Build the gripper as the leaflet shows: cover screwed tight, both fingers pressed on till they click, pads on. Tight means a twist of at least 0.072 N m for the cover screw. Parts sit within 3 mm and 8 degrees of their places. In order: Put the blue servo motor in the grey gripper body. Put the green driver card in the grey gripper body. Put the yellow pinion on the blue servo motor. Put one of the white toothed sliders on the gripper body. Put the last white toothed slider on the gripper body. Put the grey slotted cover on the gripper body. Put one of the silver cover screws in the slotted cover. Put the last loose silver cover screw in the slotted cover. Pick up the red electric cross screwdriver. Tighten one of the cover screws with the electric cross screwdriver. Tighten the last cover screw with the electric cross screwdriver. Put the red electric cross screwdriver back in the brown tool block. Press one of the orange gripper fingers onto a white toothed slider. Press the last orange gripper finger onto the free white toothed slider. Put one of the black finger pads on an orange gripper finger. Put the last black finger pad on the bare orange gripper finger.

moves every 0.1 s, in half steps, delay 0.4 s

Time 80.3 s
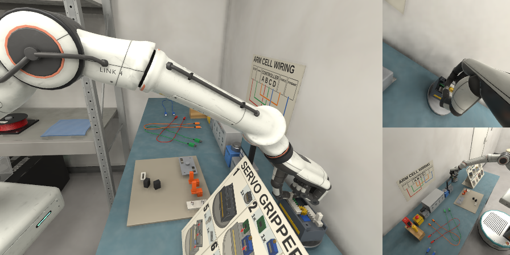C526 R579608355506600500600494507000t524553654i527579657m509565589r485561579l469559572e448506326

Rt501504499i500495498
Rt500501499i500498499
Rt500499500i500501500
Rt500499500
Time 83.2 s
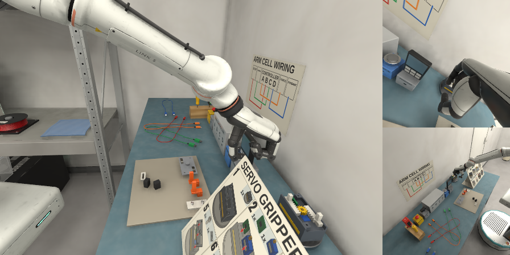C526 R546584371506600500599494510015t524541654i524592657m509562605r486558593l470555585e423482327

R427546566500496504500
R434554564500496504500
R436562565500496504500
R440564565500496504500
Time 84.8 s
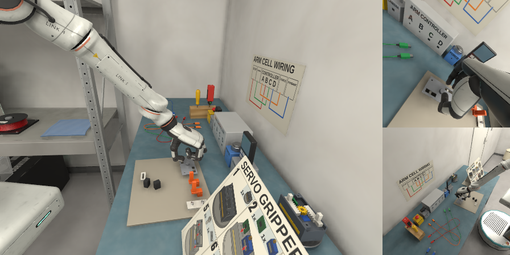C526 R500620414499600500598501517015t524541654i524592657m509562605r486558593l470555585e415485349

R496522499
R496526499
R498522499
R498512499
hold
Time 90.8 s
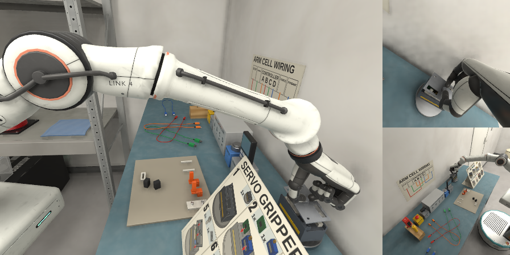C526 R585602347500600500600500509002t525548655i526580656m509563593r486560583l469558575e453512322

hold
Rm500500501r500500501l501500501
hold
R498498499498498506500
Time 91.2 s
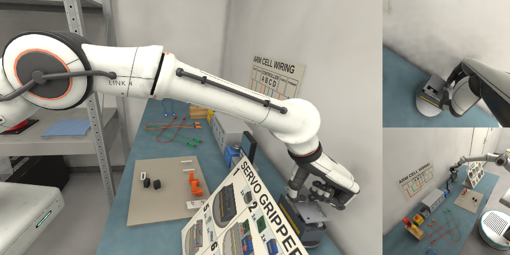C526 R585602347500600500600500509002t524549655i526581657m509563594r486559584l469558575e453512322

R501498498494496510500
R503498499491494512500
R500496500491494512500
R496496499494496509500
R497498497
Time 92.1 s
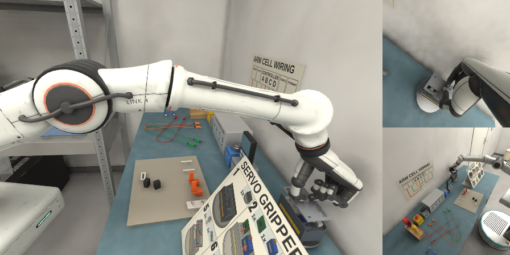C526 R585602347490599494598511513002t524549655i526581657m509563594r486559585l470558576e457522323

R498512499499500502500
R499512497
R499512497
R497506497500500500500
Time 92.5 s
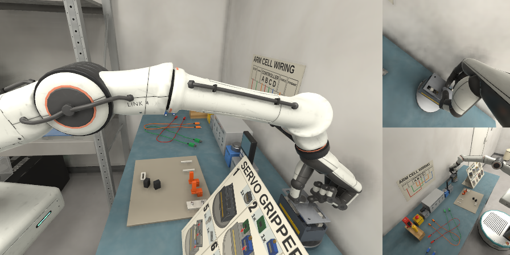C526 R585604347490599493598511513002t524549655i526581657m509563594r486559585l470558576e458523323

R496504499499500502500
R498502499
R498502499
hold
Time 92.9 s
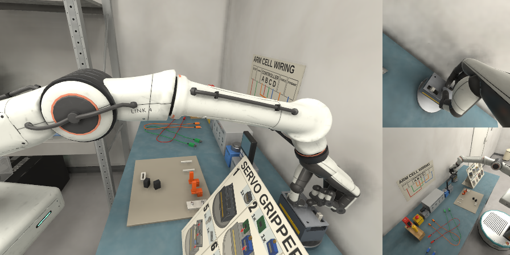C526 R585607347489599493598512513002t524549655i526581657m509563594r486559585l470558576e459526324

hold
hold
R497498497
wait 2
R497498497
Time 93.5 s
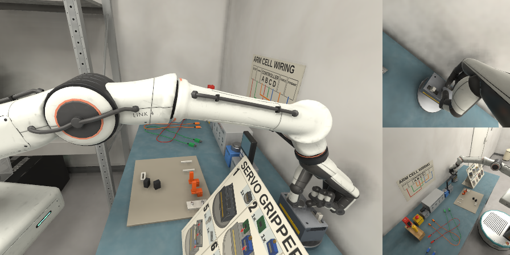C526 R585608347488599493598513513002t524549655i526581657m509563594r486559585l470558576e459528324

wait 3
Rt500502499i500498499
Rt501500500i500499500
Rt500499500i500501500
Rt500498500i500502500
Rt500497500i500503500
Rt500496500i500503500
Rt500495500i499507500m500500503r500500503l500499502
Rt500498500m500499507r500500504
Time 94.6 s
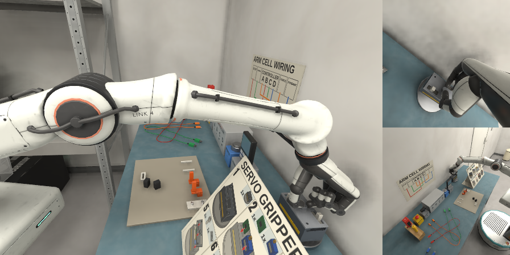C526 R585608347488599493598513513002t525548655i526581657m509563594r486559585l470558576e459528324

Rm499499508r500501505l500499502
Rm499499507r500500503l500500502
Rm500500503r500500503l500500502
Rm500500503l500500502
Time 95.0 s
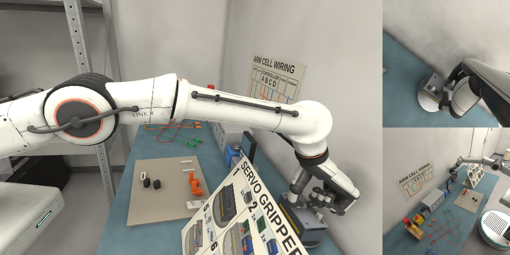C526 R585608347488599493598513513010t524543655i525587657m509563596r486559586l470557577e459528324

R494486500r500499502l500500502
R490466505l501500502
R476456516503506499500r500499502l501500502
R455464532503512499500r500499502l501500502
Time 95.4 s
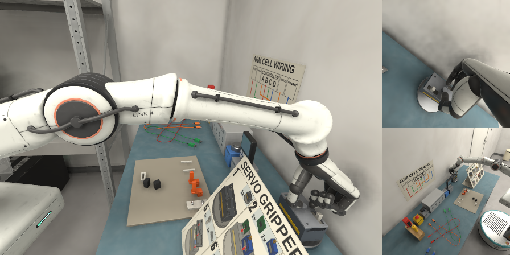C526 R585608347488599493598513513011t524544655i525590657m509561604r486559590l469557580e459528324

R439474545501518496500
R428478558502526494500l500499502
R419482563504534495500
R417486564504536495500
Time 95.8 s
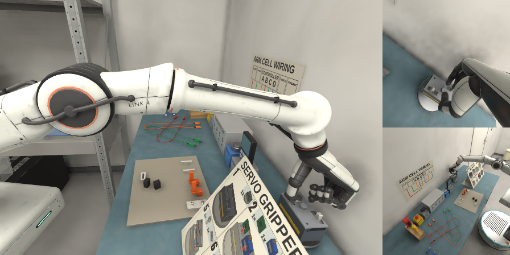C526 R583602348488599494599513512011t524544655i525590657m509561605r486558592l470556582e457522324

R416492561502536494500
R409496561502536494500
R408498554502536494500
R402502541500536494500
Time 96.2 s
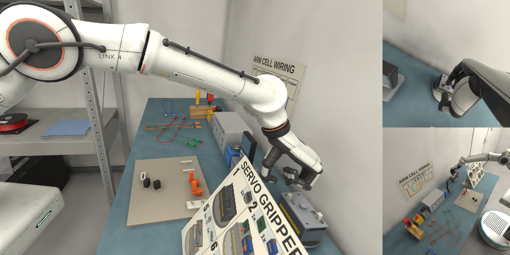C526 R568598361491600499599509492011t524544655i525590657m509561605r486558594l469556584e444502330

R397506526500536494500
R396514507500536494500
R398522486500536496500
R402530464500538496500
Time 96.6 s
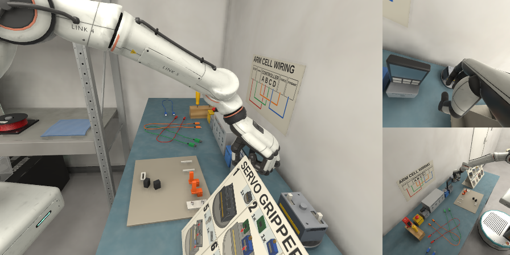C526 R549597374497600504594504466011t524544655i525590657m509561605r486558594l469555585e432491336

R410534450500538496500
R420542447498536495500
R427550450497532497500
R444554463496524499500
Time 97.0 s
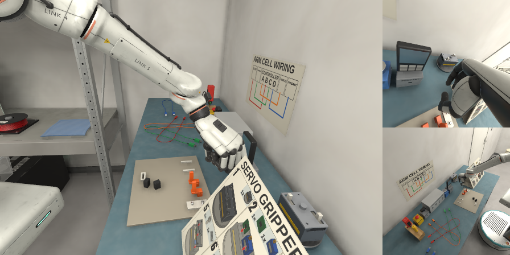C526 R527600377505600505581499441011t524544655i525590657m509561605r486558594l469555585e420484339

R463554473498516499500
R480548486498508499500
R492534493
R497516497499502502500
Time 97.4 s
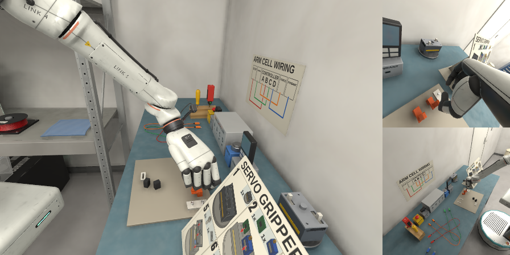C526 R509609366511599503562495422011t524544655i525590657m509561605r486558594l469555585e415480339

hold
hold
R498500499i500499500
R498510499t500505500i500495500
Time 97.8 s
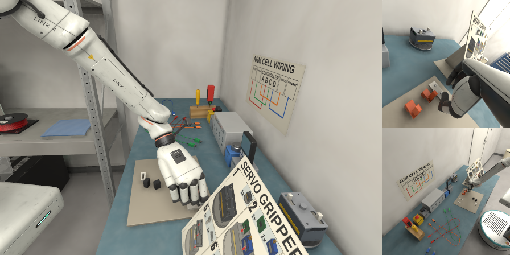C526 R504620362513599500556493418011t524544655i525590657m509561605r486558594l469555585e418484343

R497522501
R498524499t500501500i500499500
R498520499t500501499i500497498m500500499r500500499l501500499
R498510499500500500500t500499500i500498500m500501500r500499500l501500500
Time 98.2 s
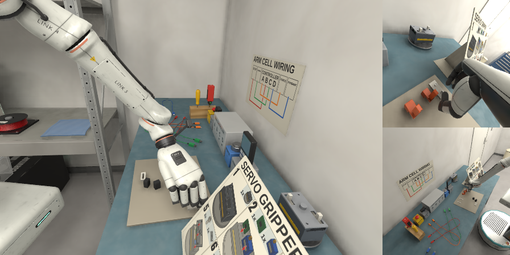C526 R504620362512599500556494417011t524544655i525590657m509561605r486558594l469555585e418484343

Ri500498500
Rt500502499i500496499m500500498r500500498l500500499
R497498497t500501500i500499499m500500501r499500500l500500501
Rt500502500i500498500l500500501
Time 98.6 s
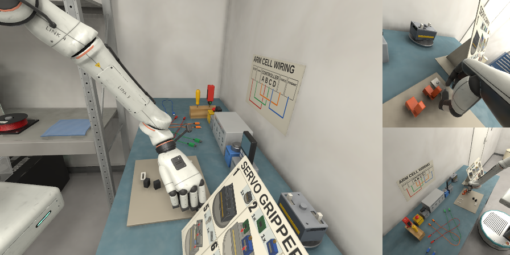C526 R504625363512599500556494417006t524547654i525587657m509561605r486558594l470555585e420486345

Rt500504501i501496501r500500501l500500501
hold
Rt500504500i501495500
Rt500504500i500494500
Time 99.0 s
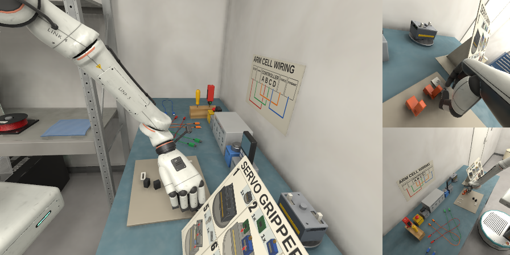C526 R504626363512599500556493417003t525548654i525584656m509561605r486557594l470555585e420486345

Rt500504500
Ri500496500
Rt500501499i500498498m500500499r500500499l501500499
Rt501502498i501497497m500500496r500500496l501500496
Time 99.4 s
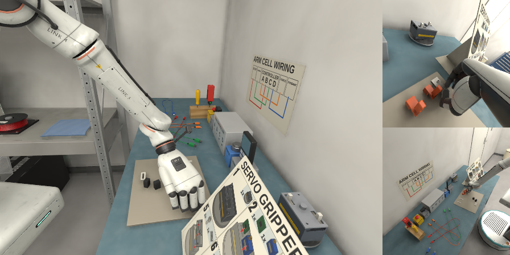C526 R504626363512599500556494417000t525553655i526579657m509562606r486557594l470555585e420486345

Rm500499495
Rt501504498i501496499m500500495r500500496l501501496
Rt500504498m500500495r500500496l501501496
hold
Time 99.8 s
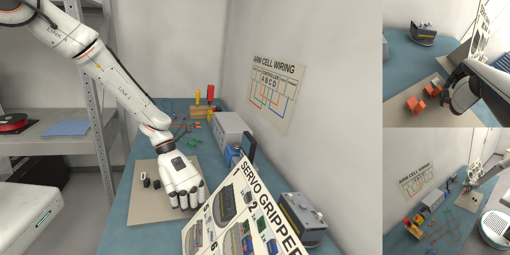C526 R504625363512599500556494417000t524554655i526576657m509562605r486557593l470555584e420486345

R498498499m500500496r500501497l500501497
R498494499
R498488499m500501497r499502498l500501498
R498484499
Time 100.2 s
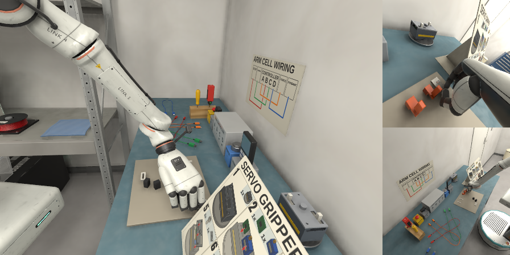C526 R504625363512599500556493417000t525553655i527576657m509562598r486557588l470556579e420486345

R499482497
R499480497
R499482497i500497498r500501499
Rt500503499m500500501r500501500l500500501
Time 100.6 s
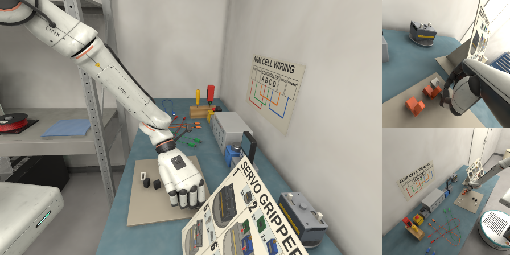C526 R504624363512599500556494417000t524553655i527576657m509562595r486558585l470558576e420486344

R498496499m500500502
Rt501503499r500500501
Rl501499501
R499498497
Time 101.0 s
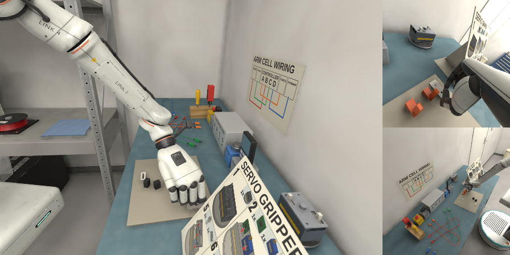C526 R504621363512599500556494417000t524554655i526576657m509563594r486559584l469558576e418484343

hold
hold
hold
R502478501
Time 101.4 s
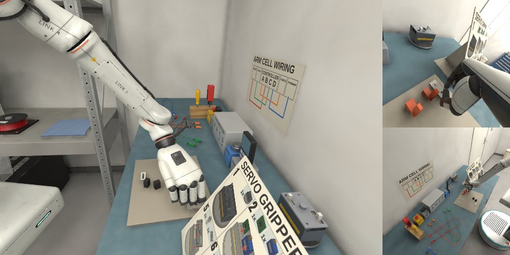C526 R504620363512599500556494417000t524554655i526576657m509562596r486559585l469557577e418484343

R507460505500498500500
R523450513500492500500
R542450525500488500500
R561458537500482500500
R573470544500478500500
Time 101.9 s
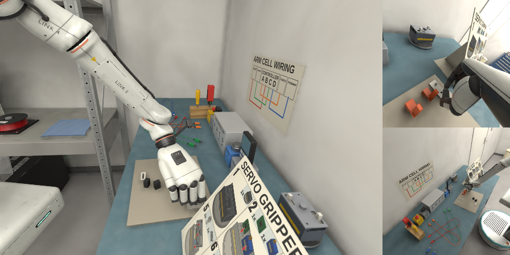C526 R504619363512599500556493417000t525554655i526576657m509562596r486559585l469557578e417483342

R583482541501478498500
R590484533501476498500
R592484517501476498500
R595484503503476497500
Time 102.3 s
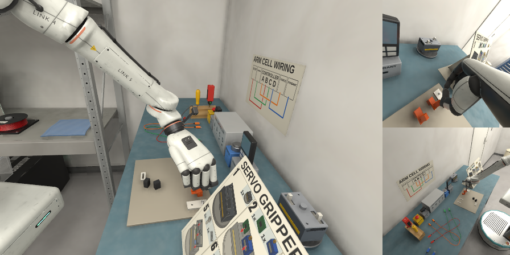C526 R513609369511599501563494423000t525554655i526576657m509562596r486559585l469557578e417483341

R597484489503476497500
R596484480503478497500t500504498l501501499
R593482472501478496500m500500499r500500499
R593484466501476496500
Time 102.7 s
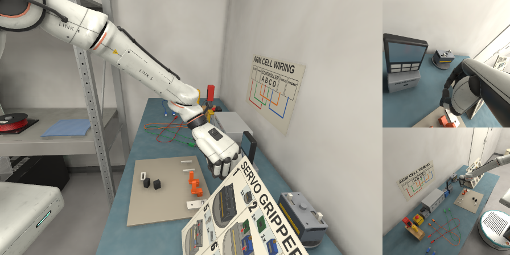C526 R533605376510599502576494435000t525554655i526576657m509562596r486559585l469557578e425489343

R593484461503476497500r500501499l500500499
R589488460503478497500
R584490460501478496500
R581494463501480496500
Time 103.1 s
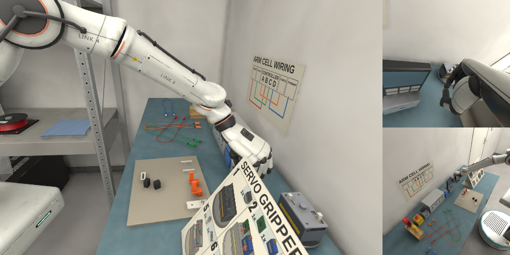C526 R557602372509599505587494451000t524554655i526576657m509562595r486559585l470558577e437497338

R571500468501486496500
R556508473501492496500
R535514482
R517518489
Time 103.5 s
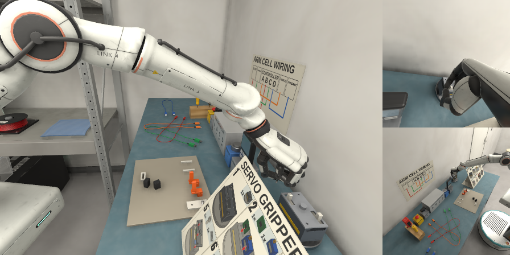C526 R574600365508599507594495465000t524554655i526576657m509562595r486560584l469558576e444503334

R506512496501500496500
Rt501503499
R499498497m500500501r499499501l501500501
hold
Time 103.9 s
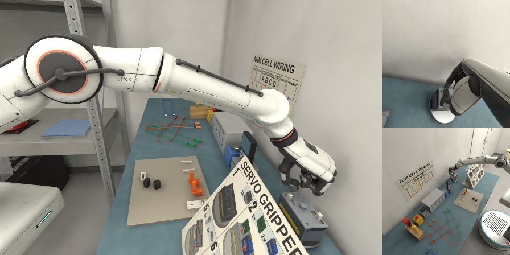C526 R587602360508599508596495473000t524554655i526576657m509562595r486560584l469558576e452514331

hold
R497500497507500498500
R498502495512500498500
R498504493512500496500
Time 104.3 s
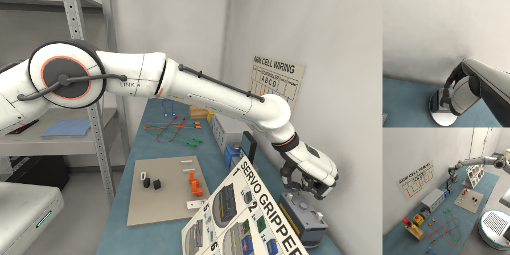C526 R588604360509599508596494473000t525554655i526576657m509562595r486559585l470558577e452515331

R498504495512500496500m500500501r500500501l500499501
R497502497t500502499m499500502
R497502497i500498499r500500501l501499502
R496502499502500501500m500500502r500500501
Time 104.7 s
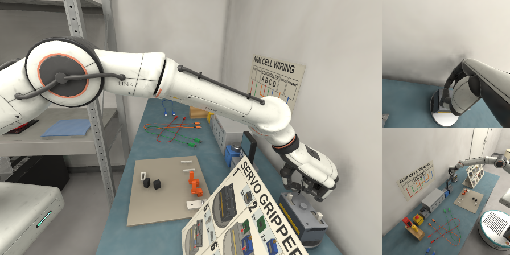C526 R588604360510599513596494472000t525554655i526576657m510562596r485559585l470557577e452514330

R499502497l501500501
R499500497r500500501
R498502499m500500501
R498502499
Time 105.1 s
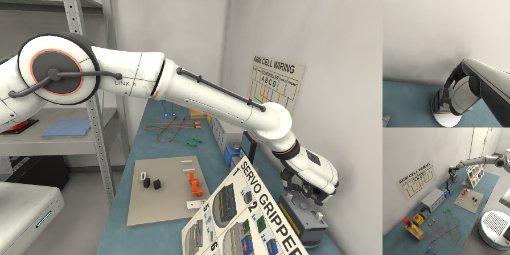C526 R588606359512598518596494472000t525554655i526576657m509562597r486559586l469556578e452513328

R496504499
R497504497l500500501
R499502497
R498500499
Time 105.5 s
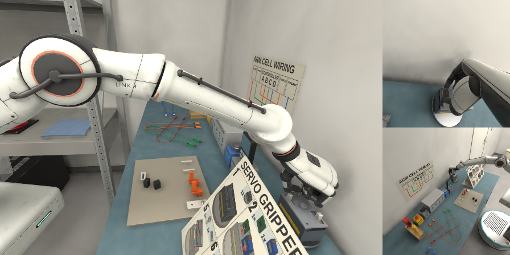C526 R588607360511598518596494472000t525554655i526576657m509562598r486559588l470556579e452514328

hold
hold
Rt500501500i500499500
Rt501500500i500499500
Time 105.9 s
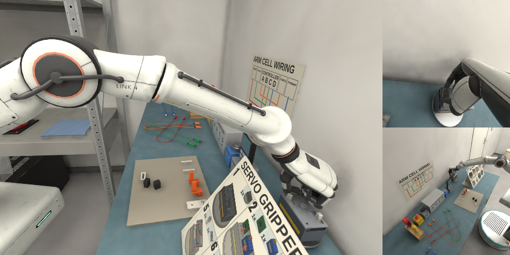C526 R588608359511598518596494472000t524553655i526576657m509562598r486559588l469556580e452514328

Rt500499500i500501500
Rt500498500i500502500
Rt500497500i500503500
Rt500494500i499508500m500500503r500499502l500500502
Rt500497499i499507499r500499504
Rm499500503r500499504l501500502
Rm499500503r500500503l501500502
Rm499500503r500500502l501500502
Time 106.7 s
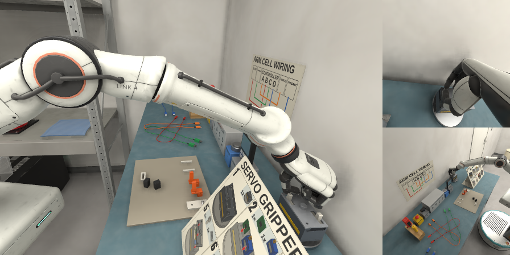C526 R588608360511598518596494472000t524552655i526578657m509562599r486559588l469556580e452514328

Rm500500503r500500502
Rt500500501l501499501
R494486498
R489464500
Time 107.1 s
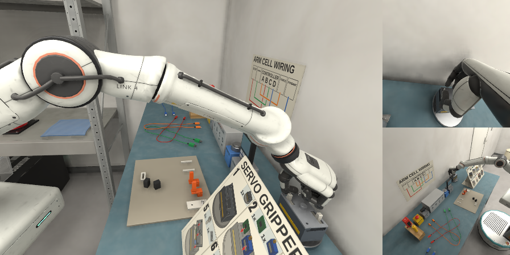C526 R588608360511598518596494472003t524549654i525585657m509562603r486558592l470556583e452514328

R468456509495496502500
R440466522488490504500
R416488529481484505500
R405504534476480506500
R399514533476480508500
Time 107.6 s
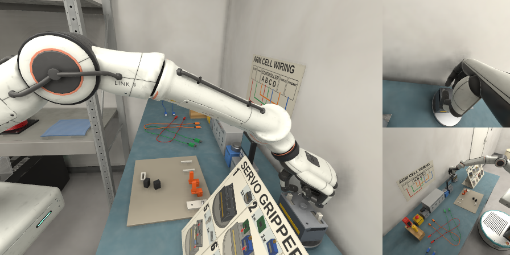C526 R586603360511598518596494472003t524549655i525585657m509562605r486557594l470555584e450509328

R397518526476480506500
R396520517474480505500
R394522512474480505500
R395522504474480505500
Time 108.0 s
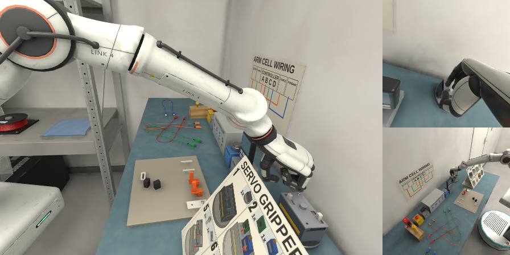C526 R571601365508599507598494484003t524549655i525585657m509562605r486557594l470555584e442499331

R395522493475480503500
R396524487476480501500
R396526485476480501500
R410530484478484500500
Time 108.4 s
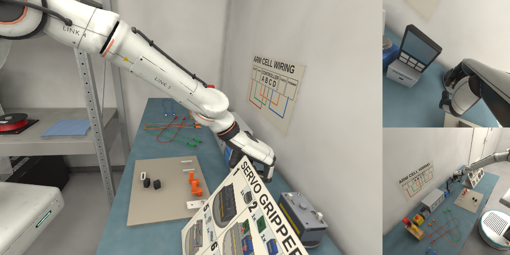C526 R548606369506599489600494500003t524549655i525585657m509562605r486557594l470555584e431489334

R424534485483488500500
R446536490488494502500
R471534493495498502500
R489524496
